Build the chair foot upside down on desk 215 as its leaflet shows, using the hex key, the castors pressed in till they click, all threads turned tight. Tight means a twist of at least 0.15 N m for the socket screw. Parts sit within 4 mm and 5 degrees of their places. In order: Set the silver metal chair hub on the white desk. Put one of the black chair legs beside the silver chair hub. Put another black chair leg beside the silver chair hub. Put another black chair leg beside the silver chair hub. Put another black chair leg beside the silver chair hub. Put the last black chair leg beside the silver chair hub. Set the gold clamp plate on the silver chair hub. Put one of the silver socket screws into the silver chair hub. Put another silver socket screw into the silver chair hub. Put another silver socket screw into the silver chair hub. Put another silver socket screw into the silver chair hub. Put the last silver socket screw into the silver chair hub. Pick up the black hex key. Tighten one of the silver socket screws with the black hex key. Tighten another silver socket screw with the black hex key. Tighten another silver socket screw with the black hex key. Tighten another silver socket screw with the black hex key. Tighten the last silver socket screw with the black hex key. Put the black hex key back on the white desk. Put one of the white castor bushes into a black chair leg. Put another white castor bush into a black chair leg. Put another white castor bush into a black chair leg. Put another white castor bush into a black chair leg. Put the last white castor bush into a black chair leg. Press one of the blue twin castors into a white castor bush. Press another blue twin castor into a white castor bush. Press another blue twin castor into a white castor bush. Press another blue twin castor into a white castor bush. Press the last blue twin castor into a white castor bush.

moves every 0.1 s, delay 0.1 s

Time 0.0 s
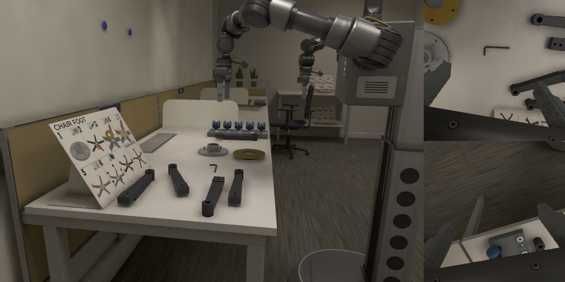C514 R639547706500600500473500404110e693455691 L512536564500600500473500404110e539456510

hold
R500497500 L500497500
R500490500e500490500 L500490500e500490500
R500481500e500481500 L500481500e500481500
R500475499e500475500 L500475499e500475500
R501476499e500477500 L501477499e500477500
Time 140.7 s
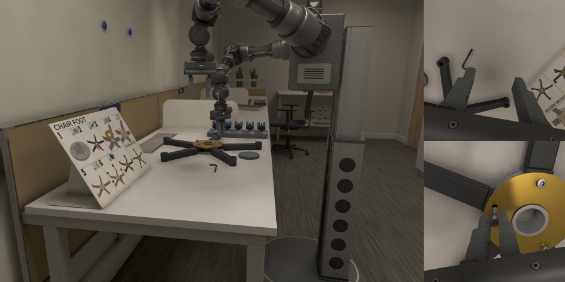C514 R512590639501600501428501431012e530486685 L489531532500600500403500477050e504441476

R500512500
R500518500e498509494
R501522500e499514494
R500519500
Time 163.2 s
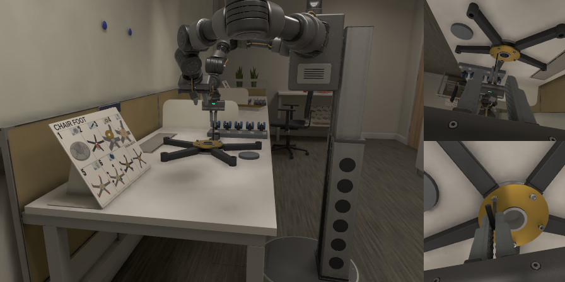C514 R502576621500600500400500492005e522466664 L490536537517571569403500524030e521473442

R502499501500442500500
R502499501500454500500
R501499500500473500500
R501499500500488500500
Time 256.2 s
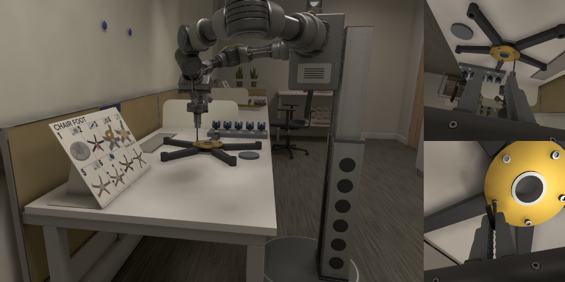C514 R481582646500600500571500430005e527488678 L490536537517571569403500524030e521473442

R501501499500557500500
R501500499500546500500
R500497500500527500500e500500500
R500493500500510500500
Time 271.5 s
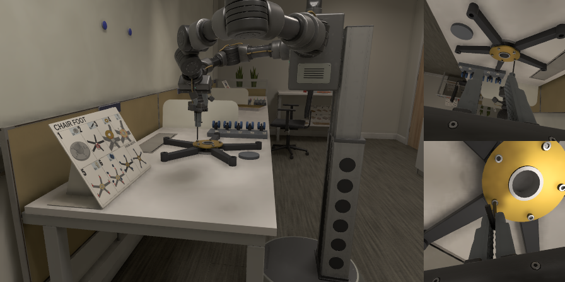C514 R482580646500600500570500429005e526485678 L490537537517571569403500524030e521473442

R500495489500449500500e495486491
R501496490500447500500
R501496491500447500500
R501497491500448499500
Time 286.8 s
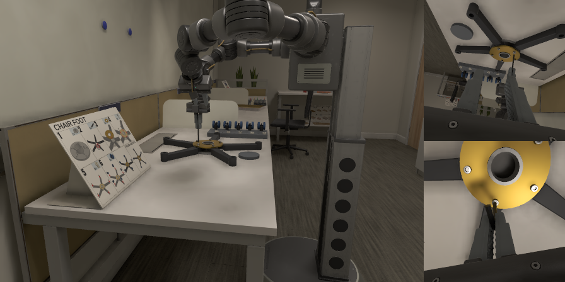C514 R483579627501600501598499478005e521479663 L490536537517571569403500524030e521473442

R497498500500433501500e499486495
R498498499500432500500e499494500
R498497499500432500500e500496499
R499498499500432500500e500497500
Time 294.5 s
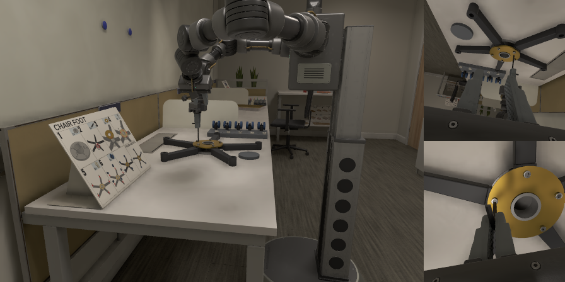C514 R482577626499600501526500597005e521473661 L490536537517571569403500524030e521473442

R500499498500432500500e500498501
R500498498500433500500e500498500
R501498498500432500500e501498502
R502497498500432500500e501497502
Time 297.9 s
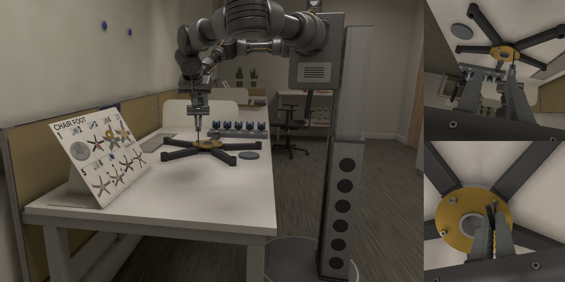C514 R483582625500600499400500499005e520479661 L490537537517571569403500524030e520472442

R498501501500565501500
R498501501500565501500
R498501502500564501500
R498501502499564501500
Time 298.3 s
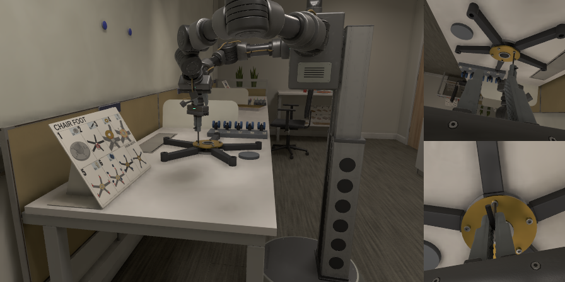C514 R482582625499600500433500574005e521485664 L490536537517571569403500524030e520472442

R499501503499565501500
R499501503500565501500e501508502
R499501503500564500500e500503500
R500501502500564500500e499499499
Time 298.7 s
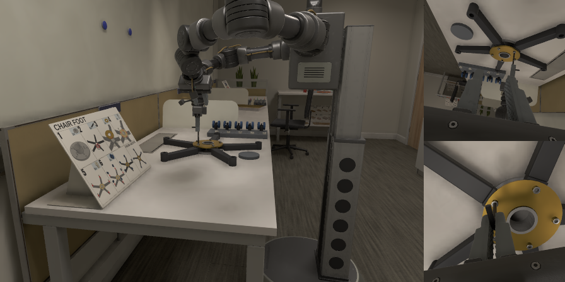C514 R482582626499600500510500600005e522490665 L490536537517571569403500524030e521473442

R501501502500564501500e499499500
R501501502500565501500e500498501
R501501502500565500500e499494498
R501501502500564500500e499493498
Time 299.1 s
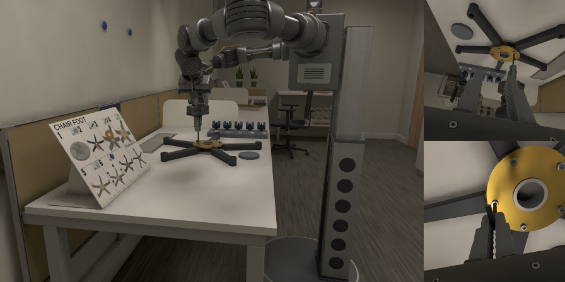C514 R482582627499600501580500560005e522490665 L490536537517571569403500524030e521473442

R502501501500564500500e499495499
R502501500501565500500e500499499
R502501500500564500500e499500499
R502501500500564500500e500500500
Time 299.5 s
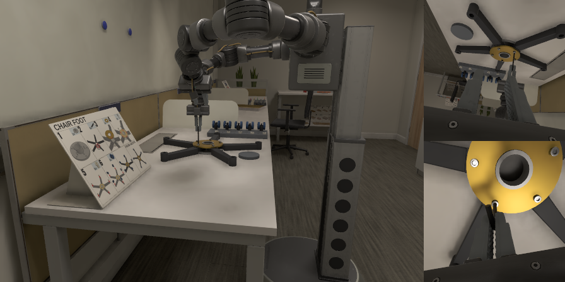C514 R483582627500600501598500480005e522488665 L490537537517571569403500524030e521473442

R502501499500564500500e500501500
R501501499500564500500e500503500
R501501498500563500500e500502500
R501501498500555500500e500501500
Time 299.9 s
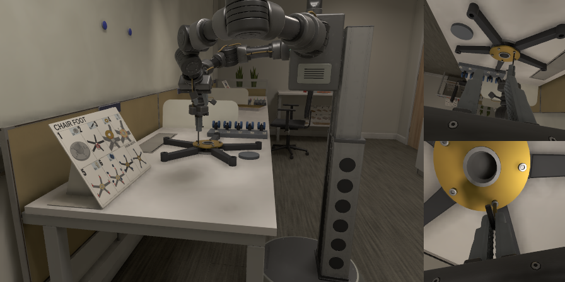C514 R484582626501600501551500414005e522488665 L490537537517571569403500524030e521473442

R500501499500545500500
R500501499500528500500
hold
R500501500
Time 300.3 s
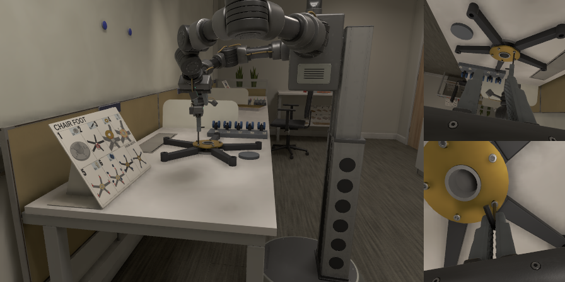C514 R484582626502600499496499400006e522489665 L490536537517571569403500524030e521473442

hold
hold
R500501500501491501500 L504507513
R500501501501482501500 L508515528
R500497501501483500500e498492497 L514524545
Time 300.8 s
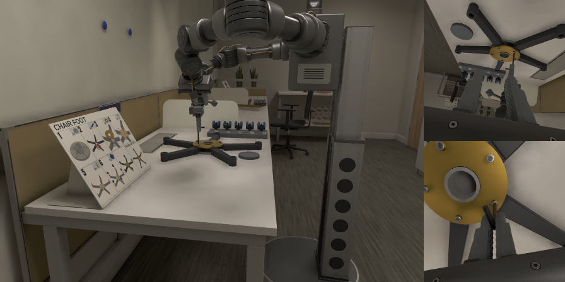C514 R484582626501600499497499400006e522489666 L491537538517571569403500524030e520473443

R501493500 L515529553500499500500
R502489499499493500500 L518532558e465517537
R504488496497487501500 L519532559500499500500
R507487490493474503500 L520532559
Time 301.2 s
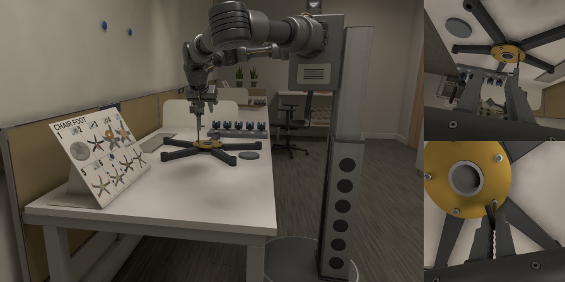C514 R484580626501600500513500401005e522486666 L496547556517571569403501523030e509479453

R510486485490463505500 L519532558500499500500
R512487482488456507500e508487524 L515528551
R513488482488453509500 L512522542
R514488482488454511500 L507513524
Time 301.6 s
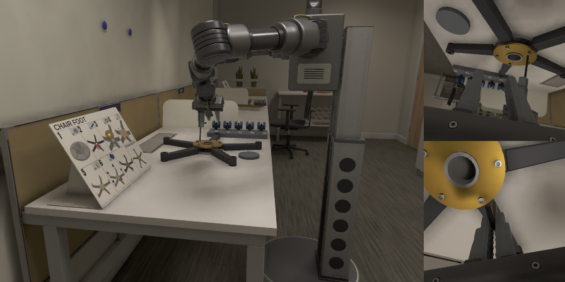C514 R487575621498599489553492416005e524482673 L503559578517571569403501523030e498488471

R514488481489454513500 L504506510
R514489481490455515500
R513490481490455517500e508495519
R513490482491456519500
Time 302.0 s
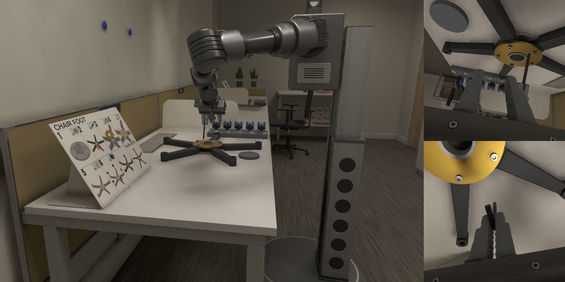C514 R492571614494596472592495462005e527480681 L505562584516571569403501523030e496491477

R513489482491456521500
R513489482492457523500
R513490482492458524500
R514489481492459526500e509502514
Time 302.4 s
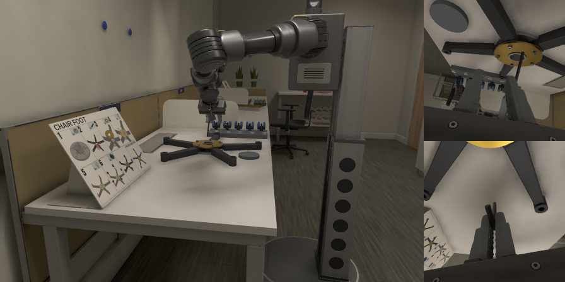C514 R497567607489589457597520517005e531479687 L505562584516571569403501523030e496492477

R514489482492460528500e508502514
R513489482493462530500
R513489483494464531500
R512490484495467529500
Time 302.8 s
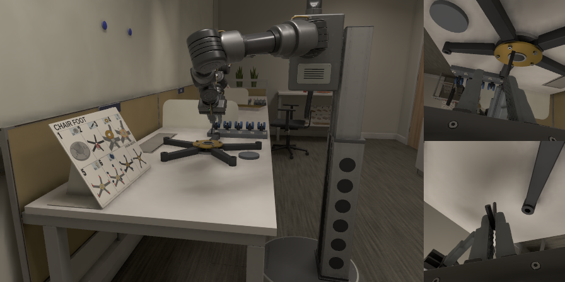C514 R502563600486580442563553557005e534480692 L505562584516571569403501523030e496492477

R510491487496473526500
R507495491497483517500
hold
hold
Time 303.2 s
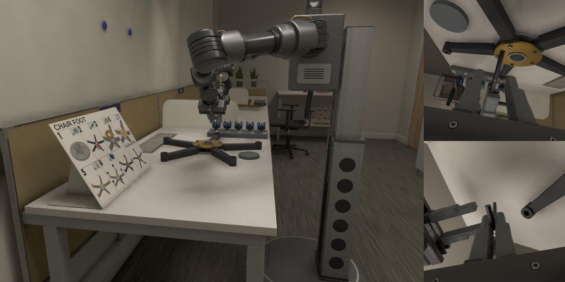C514 R506560595483571432519570569005e536483696 L505562584516571569403501523030e496492477

hold
L500504506
L501509511500500501500
L502511513
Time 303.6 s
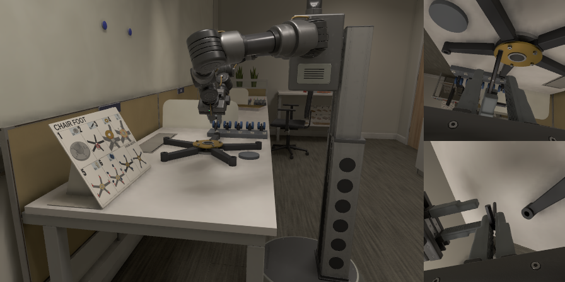C514 R506560595483571432517571569005e536483696 L505563585516571569403501522030e496492478

L502510511e496504513
L501507507e497501509
L501504504e498500506
Le500503502
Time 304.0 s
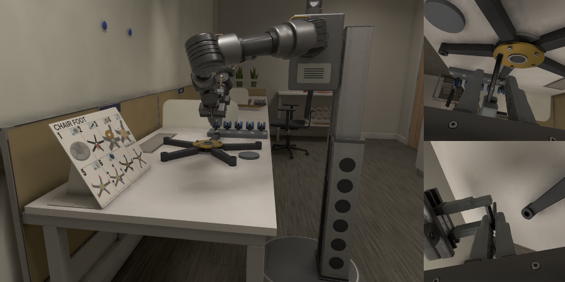C514 R506560595483571432517571569005e536483696 L505567589516571569403500523030e494494482

hold
hold
L500500500500500500470
hold
hold
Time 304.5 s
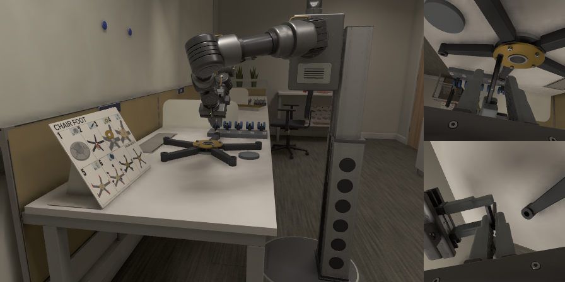C514 R506560595483571432517571569005e536483696 L506567589516571569403500523030e494495483

hold
hold
hold
hold
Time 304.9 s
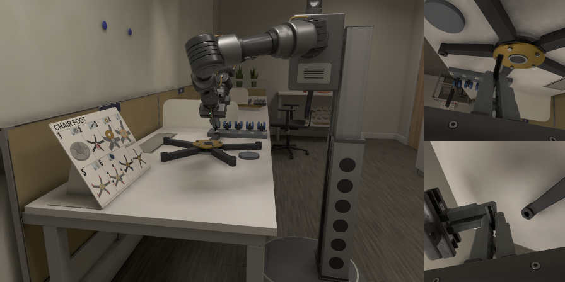C514 R506560595483571432517571569005e536483696 L505567589516571569403500522006e494495483

hold
R500500500500499500524
hold
hold
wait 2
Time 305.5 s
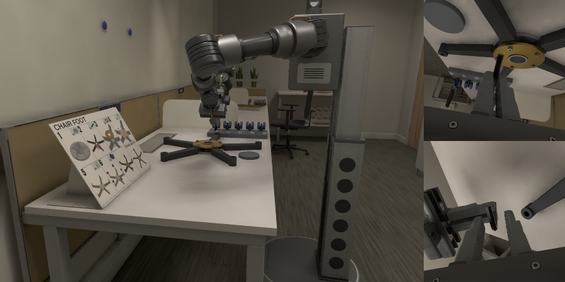C514 R506560595483571431517571569029e536483696 L506567589516571569403500523006e494495483

hold
R501496504
R503489510
R504480518
R507473525
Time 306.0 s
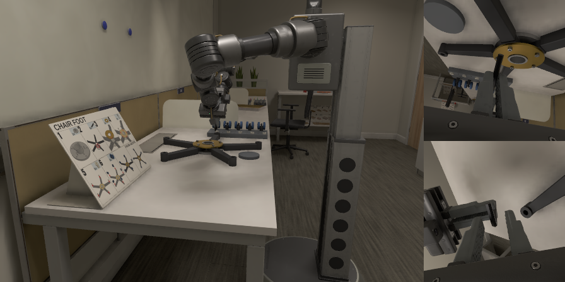C514 R506558597483571432517570569029e537482697 L505567589516571569403500523006e494495483

R508474533e524476528 L501507495495499501500
R509479540e530480532 L500520485488498501500
R510484550e538483536 L500537473478497503500
R512485560e548485541 L498552462470496504500
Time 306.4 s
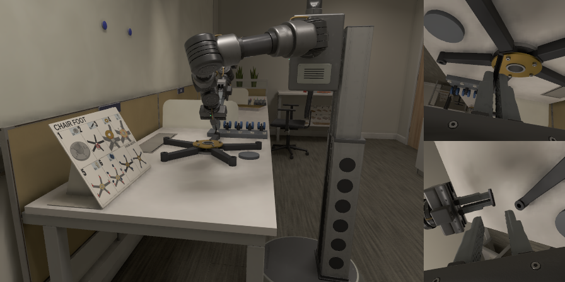C514 R510549610483571432517571569029e546474707 L506572585514577562402501521006e494494484

R514484568e556486541 L498561454464495505500
R515483572e561488539 L498564450462494506500
R515483572e561490533 L498557453465495507500
R515483572e560492527 L498546461471496507500
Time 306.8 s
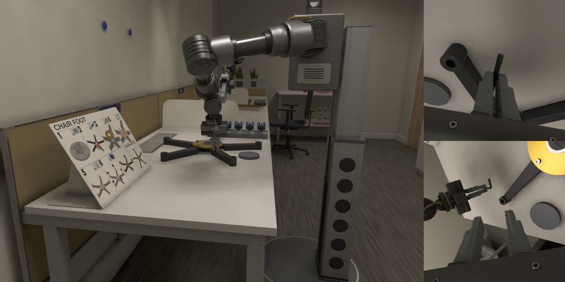C514 R515543636483571431517571569029e566469722 L505594568506597523401503514006e490494498

R514484566e554493522 L498531473479497505500
R512486558e544495515 L499516486
R508490540 L499504495496499501500
R504495521
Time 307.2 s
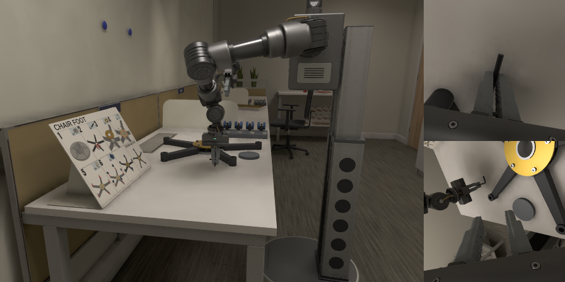C514 R520537659483570431517571568029e587466731 L504605560500600500401500510006e490498512

hold
L500500500
hold
hold
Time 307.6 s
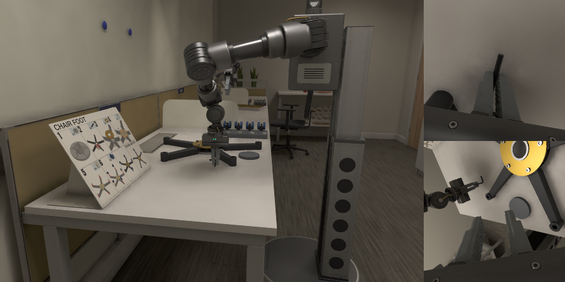C514 R520536662483571431517571569029e590466732 L504605559500600500400500510006e490498512

hold
L501500500
L501500500
hold
hold
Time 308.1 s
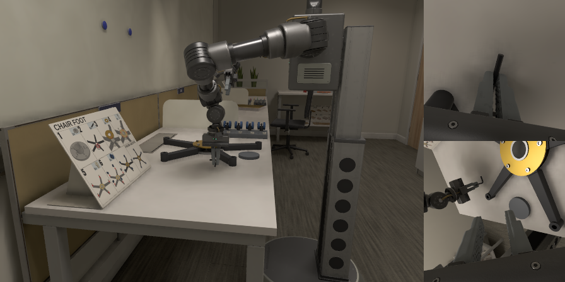C514 R520536662483571431517571569029e590466732 L504605559500600500400500510006e490499513

L500509500
L500518500
L500519500
L499511500500500500524
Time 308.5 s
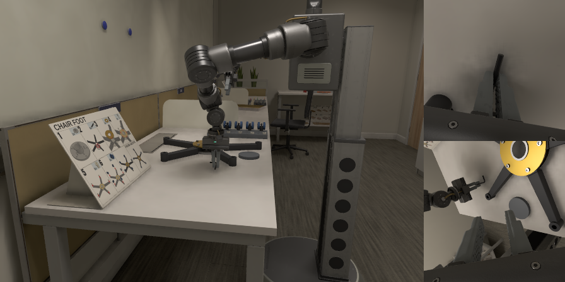C514 R521536662483571431517571569029e590466732 L505609559500600500400500510006e490501513

L500504500
L500501500
hold
hold
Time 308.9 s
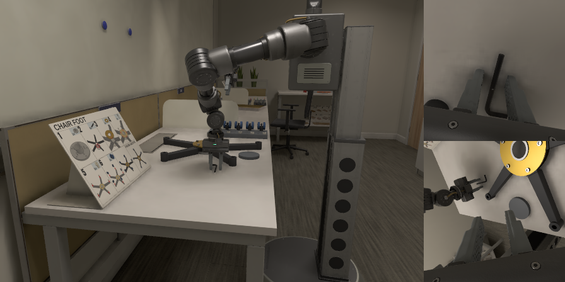C514 R520536662483571431517571569029e590466732 L504611560500600500400500510030e491503513

R500500500
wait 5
L499500499
hold
hold
hold
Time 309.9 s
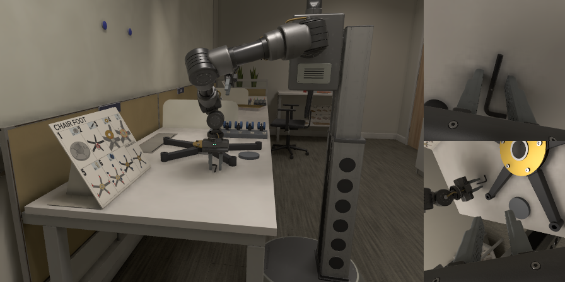C514 R520536663483571431517571569029e590466732 L504611559500600500400500510030e491503513

L501495500
L500490500
L499484498
L498478496500501500500
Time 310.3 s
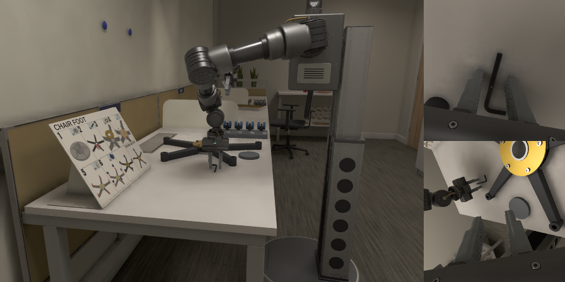C514 R520536663483571431517571569029e590466732 L504608559500600500400500510030e491502513

L495462489500504500500e494468485
L491446482500506500500e494454478
L487434476500507500500e496443470
Re500501500 L487431474500508500500e500441466
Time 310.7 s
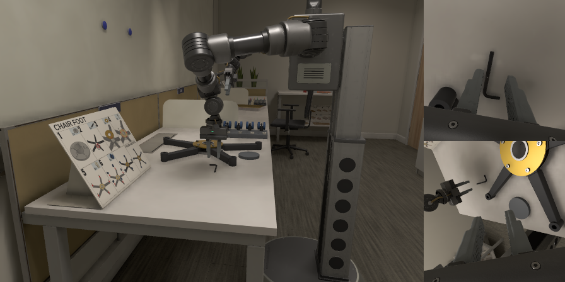C514 R520536663484571431517571569029e590466732 L502593555500600500401500515030e489491508

L486430474500508500500e505441464
L486430474500508499500e510443463
L486431474499508499500e514446464
L486430473499508499500e519446464
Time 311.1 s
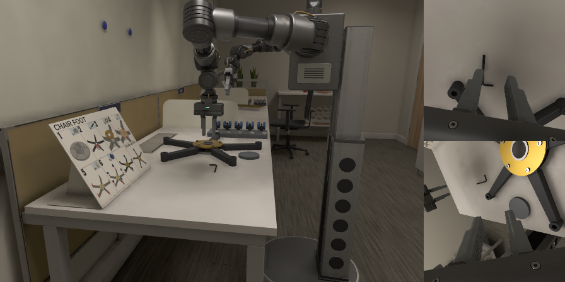C514 R520536662484571431517571569029e590466732 L496567545500600500403499525030e490470494

L487432474500508500500
L486432474500508500500
L488440477500507499500
L490452481499506499500
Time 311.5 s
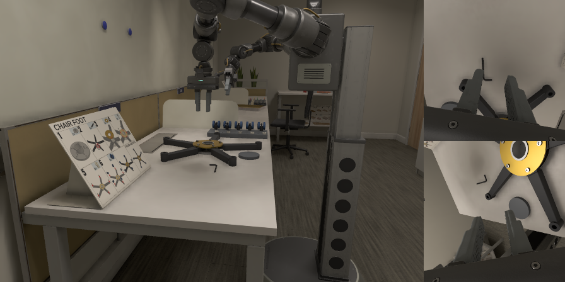C514 R521536662484571431517571569029e590466732 L491541535499600501406499535030e498451481

L494471489
L497488496
hold
hold
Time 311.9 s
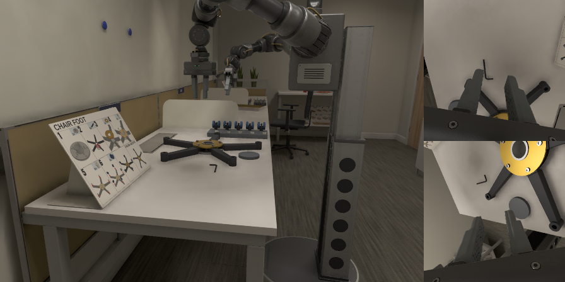C514 R521536662483571431517571569029e590466732 L489531532500600500408500539030e503444475

hold
B500500496
B500500483
B500500465
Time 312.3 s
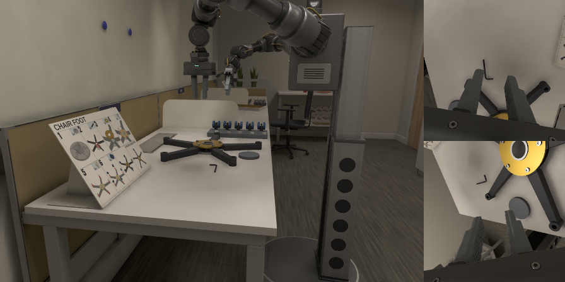C514 R521536663483571432517570569029e591466732 L489531532500600500408500539030e503444476

R501500502 L500499503 B500500448
R502500503 B500500437
R502500503 B500500433
R501500501500501500500 L501500500500501500500 B500500433
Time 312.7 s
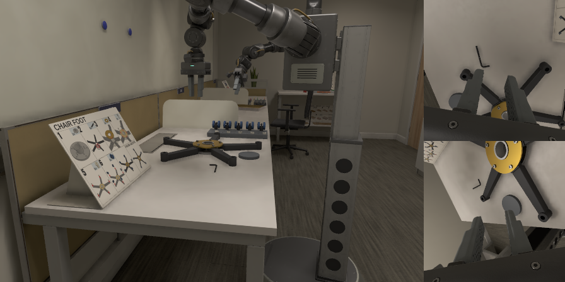C514 R536536676473571435528571565029e611466734 L484531552500600500415500553030e491444491

B500500441
B500500454
B500500473
R499500498
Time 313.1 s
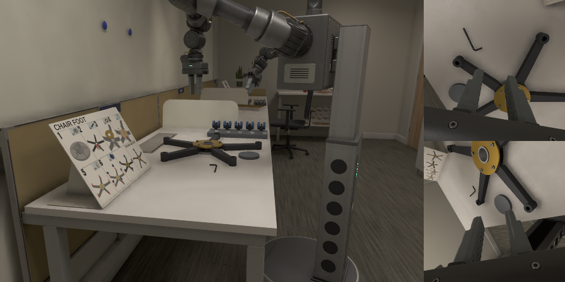C514 R553536688463571440538571560029e639466732 L483531573500600500425500566030e479444514

R498500497500499500500 L499500497500499500500
hold
R499499499
hold
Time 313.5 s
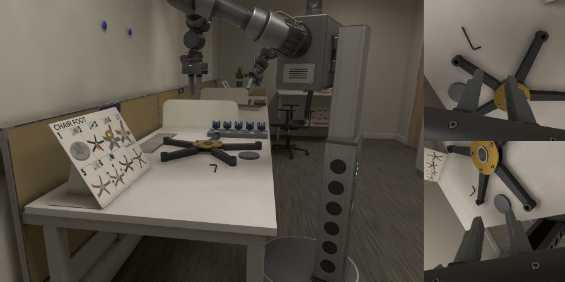C514 R553536687463571440538571560029e642466731 L482531573500600500425500566030e478444516

hold
hold
hold
R503517506506500497509
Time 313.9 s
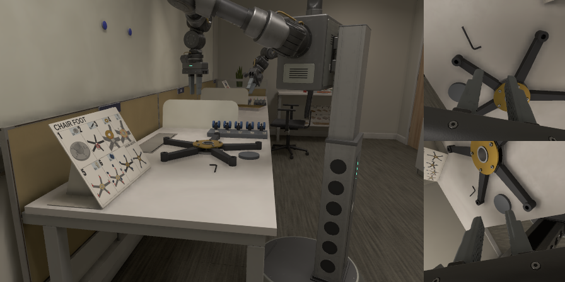C514 R554536688463571440538571560029e642466731 L483531574500600500425500566030e478444516

R506537514512500493500
R509558523518500489500e474509502
R511569528521500486500
R512575531524500485500e462520501
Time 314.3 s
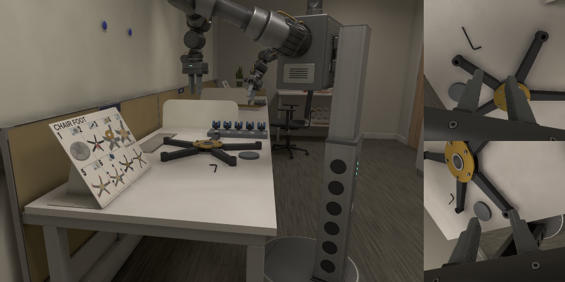C514 R556551693470583452544556570038e637467732 L483531573500600500425500566030e478444516

R513575531524500485500e458524498
R513575531525500485500e454527496
R513572531524500486500e455532493
R512564528522500487500e459534491
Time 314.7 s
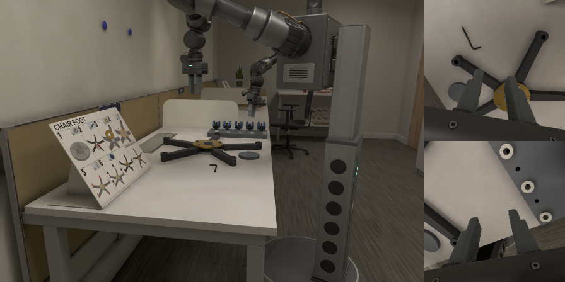C514 R561579705488597480552523582038e621476731 L482531573500600500425500566030e478443516

R509551523518500490500e469533491
R505530513511500494500
R503512506
R501502501
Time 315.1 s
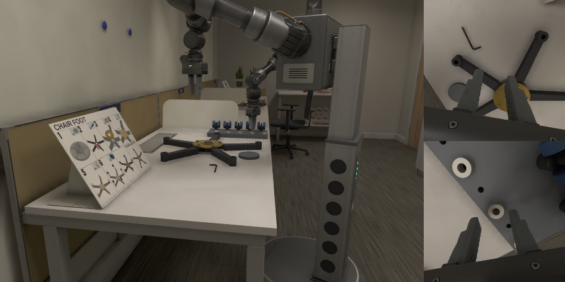C514 R563596713500600499553501585038e609487728 L482531574500600500425500566030e478444516

hold
hold
R500507500
R501514501
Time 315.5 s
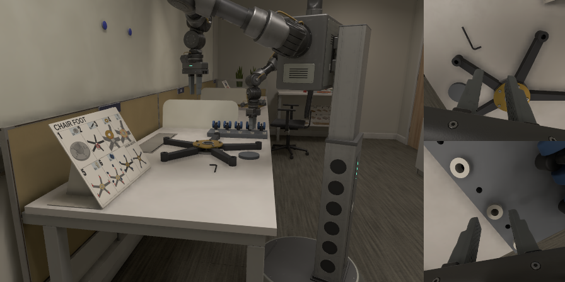C514 R564596713500600500553500585038e609488728 L482531573500600500425500566030e478444516

R501518501
R501516500501500500500
R500511500
R500506499
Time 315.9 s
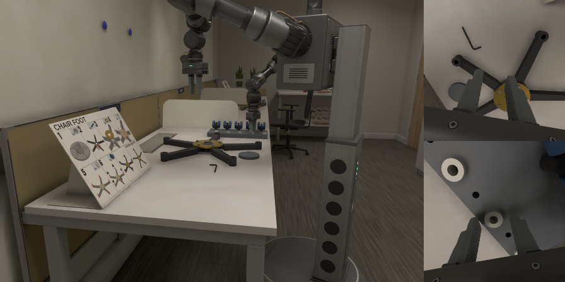C514 R564602713500600500553500585038e608491728 L482531573500600500425500566030e478444516

hold
hold
R500500500500500500462
hold
hold
